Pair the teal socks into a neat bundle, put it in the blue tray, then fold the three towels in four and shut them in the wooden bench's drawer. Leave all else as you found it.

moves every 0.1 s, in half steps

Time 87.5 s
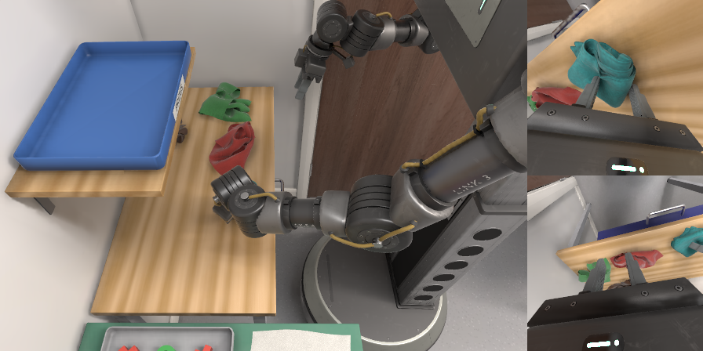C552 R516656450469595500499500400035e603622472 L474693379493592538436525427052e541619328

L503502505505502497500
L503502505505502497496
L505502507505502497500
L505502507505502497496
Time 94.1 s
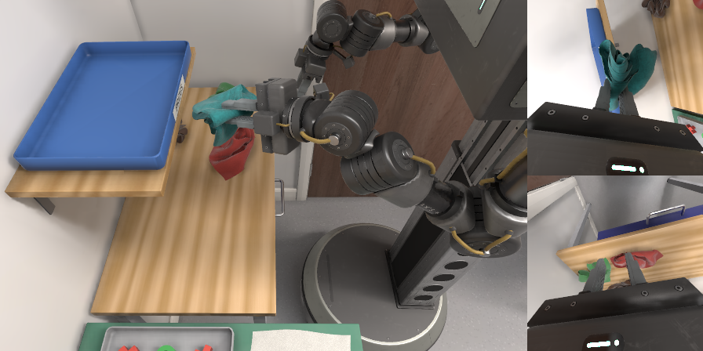C552 R516656450469595500499500400035e603622472 L478600368416529545508590457015e586627328

L502444486522492515500
L502452486523494511500
L502460488521494509500
L501472490520496505500
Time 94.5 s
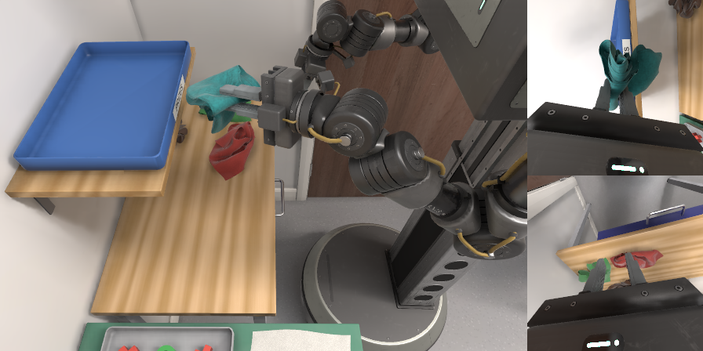C552 R516656450469595500499500400035e603622472 L478589365411514544502596474015e587627327

L501484494518496500500
L494490503513498492500
L486494514510500483500
L476492525507502475500
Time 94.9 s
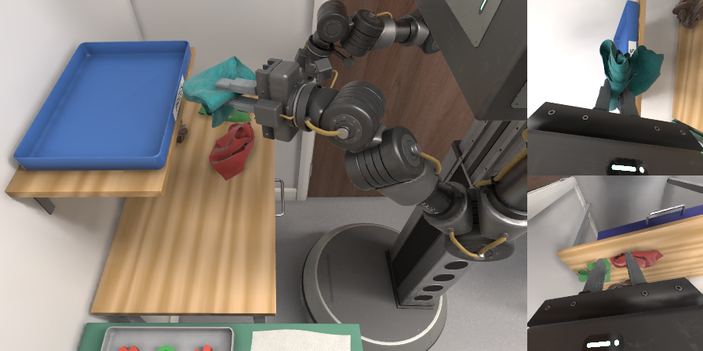C552 R516656450469595500499500400035e603622472 L476587367412517545510598483015e583627327

L468488526504502470500
L464482515498496469500
L463476505496490473500e323460389
L464470495493484477500e330440402
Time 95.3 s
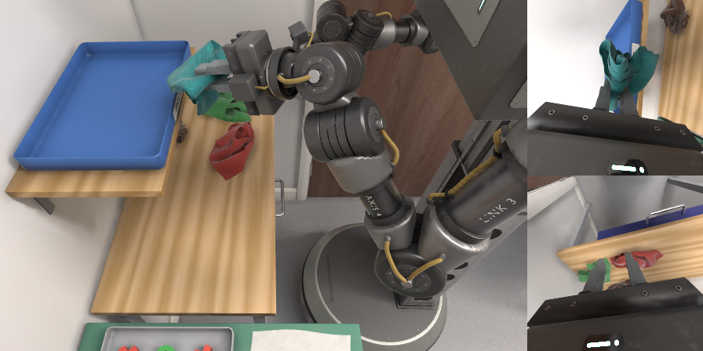C552 R516656450469595500499500400035e603622472 L470583370415533542528594483015e552624312

L464462483489478480500e359440467
L464450479490476485500e394448524
L466440483493478493500e415452535
L463442489496484499500e428454523
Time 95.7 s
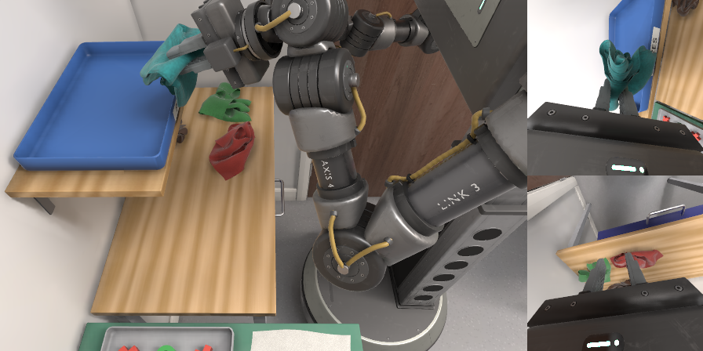C552 R516656450469595500499500400035e603622472 L461571366413544524540590482015e527612311

L457450492498488502500e443460517
L450464497500492502500e456466514
L443476502500492500500e462468513
L437488506499492496500
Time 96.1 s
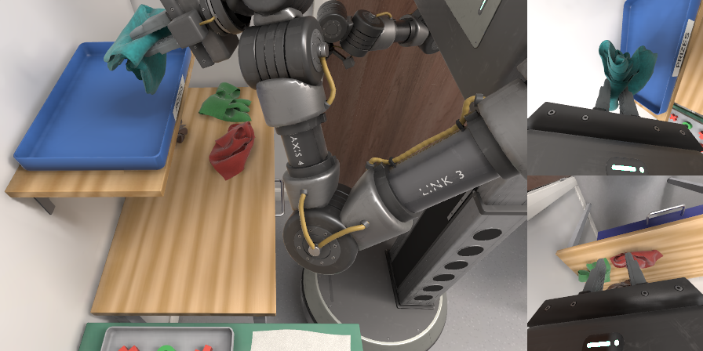C552 R516656450469595501499500400035e603622472 L450565365412544518542590484015e517604314

L432498509499490492500
L430510509500490488500
L430518507498490486500
L433526505498490486500
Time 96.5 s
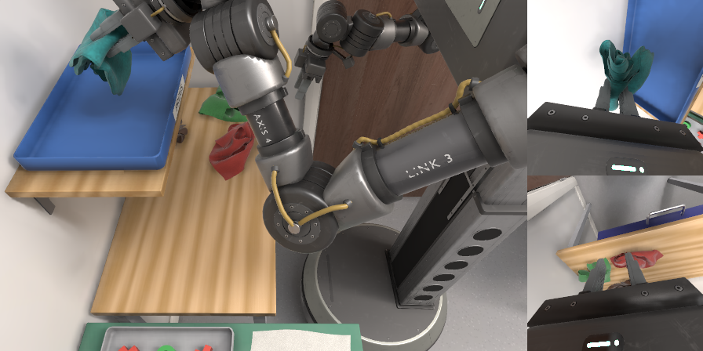C552 R516656450469595500499500400035e603622472 L437567367415551512549586486015e510598318

L435530503498488486500
L443534504498490484500
L451534503498490484500
L458534500498492486500
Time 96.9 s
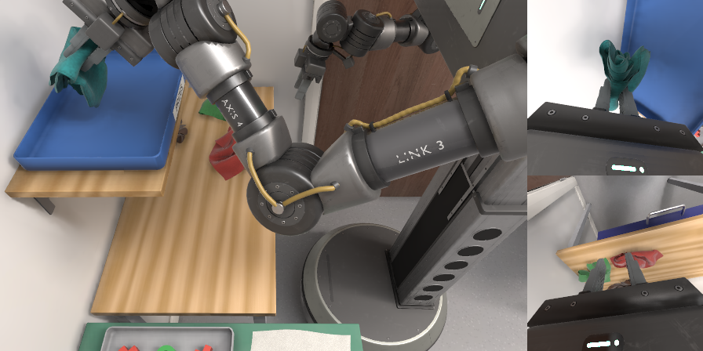C552 R516656450469595500499500400035e603622472 L423574368421562503561579489015e505592321

L466532499498494488500
L476526499497494490500
L486518498499496492500
L492510499
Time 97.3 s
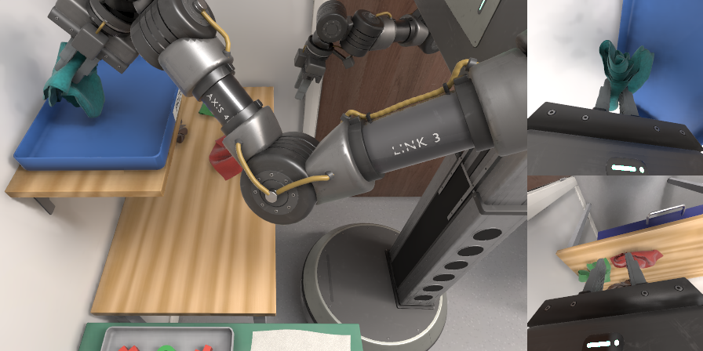C552 R516656450469595500499500400035e603622472 L418579368426567500567574490015e503589324

L498504502500498498500
hold
hold
L500500498
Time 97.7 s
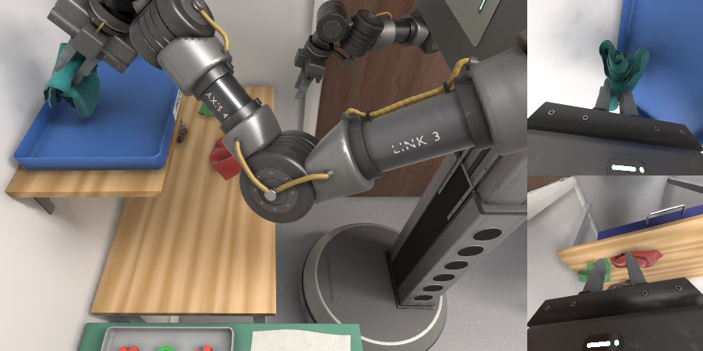C552 R516656450469595500499500400035e603622472 L417580368426567499567574490015e503588324

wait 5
L500500500
hold
L500504500500500498500
L500510502503500496500
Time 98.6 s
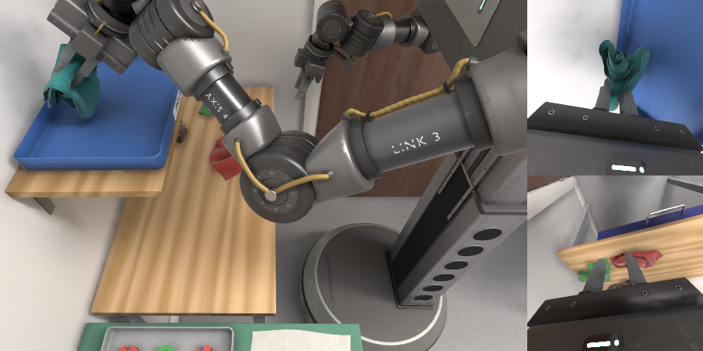C552 R516656450469595500499500400035e603622472 L417580368426568500567573490015e503589324

L501520504503502494500
L501528506503502492500
L499532504505502493500
L499532504505500495500
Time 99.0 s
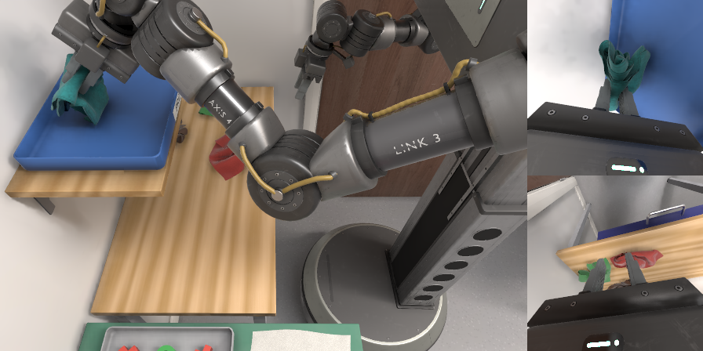C552 R516656450469595500499500400035e603622472 L417585369429571502570571491015e505591326

L502528502503500494500
L504524503501500492500
L508522501501500492500
L510524501501500494500
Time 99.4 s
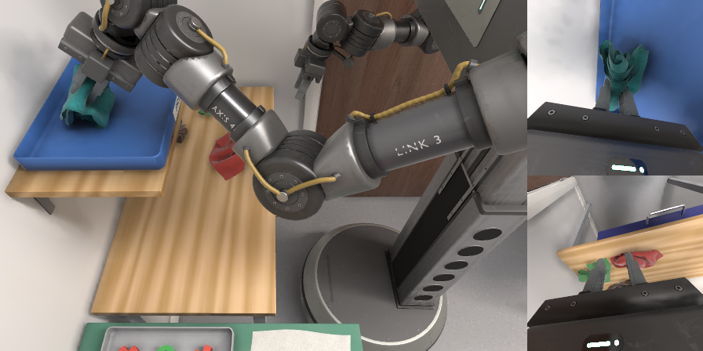C552 R516656450469595500499500400035e603622472 L418591369433574503574567492015e506593328

L512524502501502494500
L514522500501502492500
L516522500501500492500
L516522500501500494500
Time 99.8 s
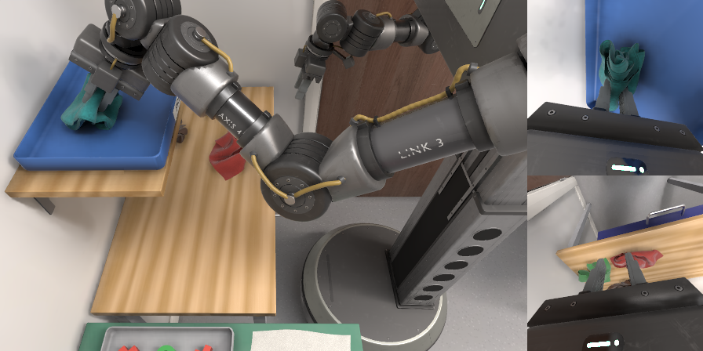C552 R516656450469595500499500400035e603622472 L421596369437577504577564492015e509596329

L516520502501500494500
L516518502501500494500
L514514502501500494500
L512512500501500494500
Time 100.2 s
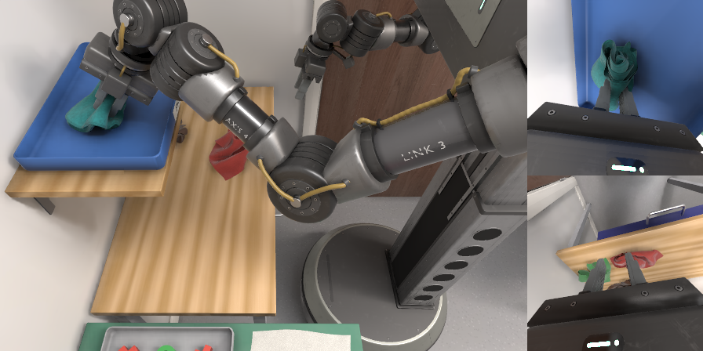C552 R516656450469595500499500400035e603622472 L424600370439579505579561492015e511598330

L510510499501500494500
L506510499501500494500
hold
hold
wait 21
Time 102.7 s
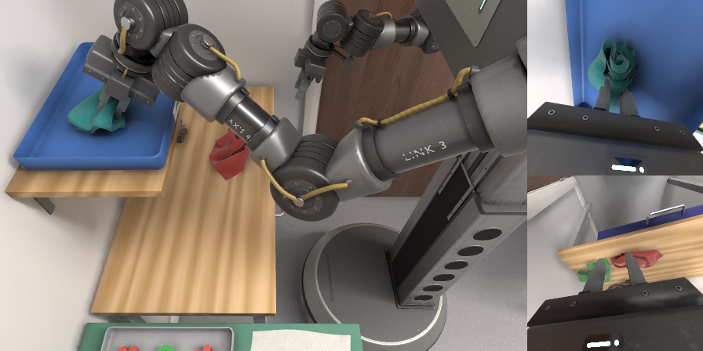C552 R516656450469595500499500400035e603622472 L425601370441581506580559492015e512599331

L504502501
L506502499
L512504500
L516502500
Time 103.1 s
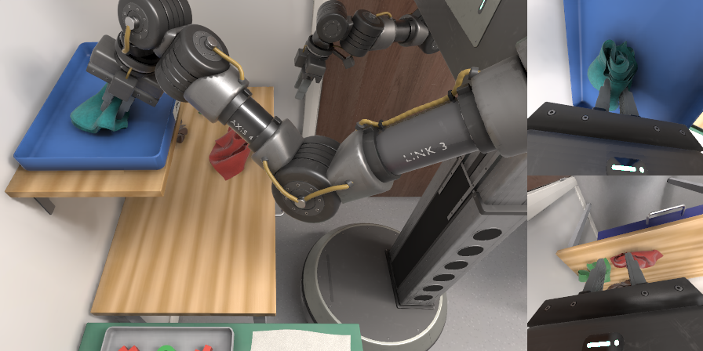C552 R516656450469595500499500400035e603622472 L427601370441581506580559492015e513599331

L520502501500498498500
L522502499
L522502499
L522502499
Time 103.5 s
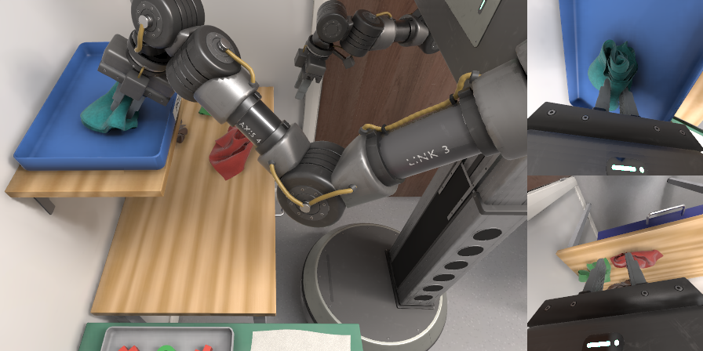C552 R516656450469595500499500400035e603622472 L431601370441581505580559493015e515601330

L520502501
L518502500
L514502502500498498500
L510502501
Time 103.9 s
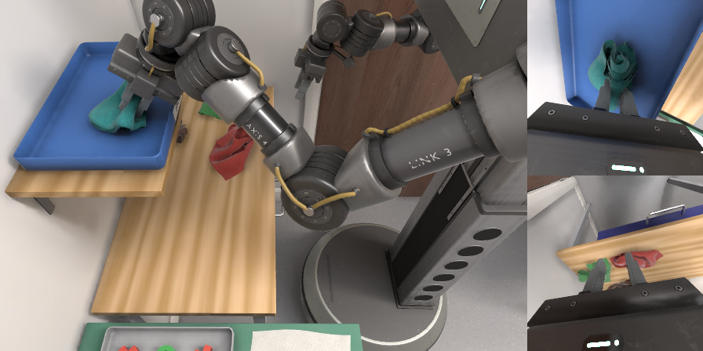C552 R516656450469595500499500400035e603622472 L435601370441581505581559494015e516603329

hold
hold
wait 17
L498500500498500500510
L494500499
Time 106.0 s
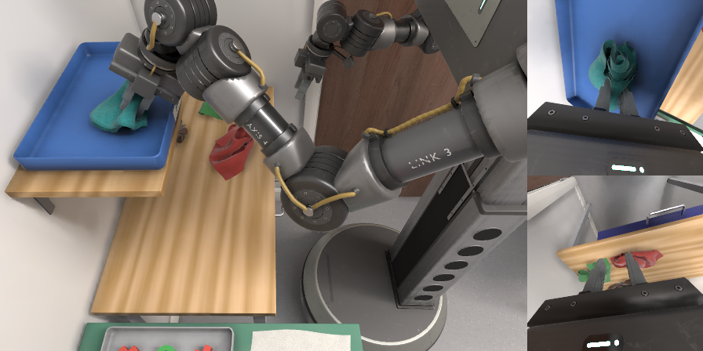C552 R516656450469595500499500400035e603622472 L435600370441581505580559493019e516603329

L494498499500500500523
L494496501
hold
L500494500
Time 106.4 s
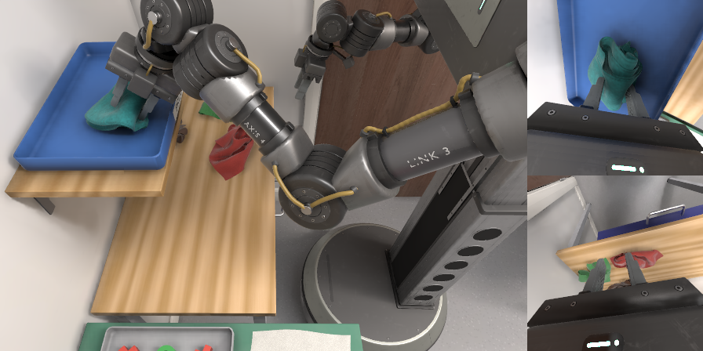C552 R516656450469595500499500400035e603622472 L434600370441581505580559494038e515602329

L504490499500500502500
L508484499499500504500
L512482500501500504503
L514480498501500506500e504504501
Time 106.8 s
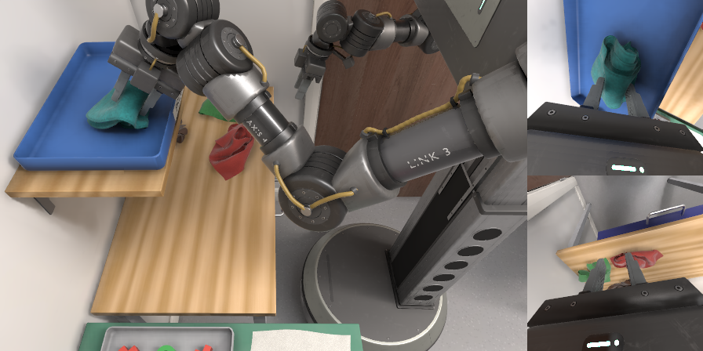C552 R516656450469595500499500400035e603622472 L436597370439579505579561494038e515602329

L518478498501500506500
L520476499499500506500
L522476499499500506500
L523476497501500506500
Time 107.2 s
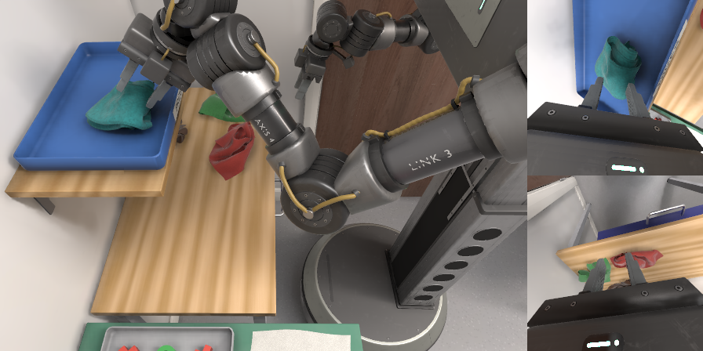C552 R516656450469595500499500400035e603622472 L440592370435576505576565494041e516603328

L525478497501500508500
L531478492501502510500
L540478489502504514500
L551478485502504516500
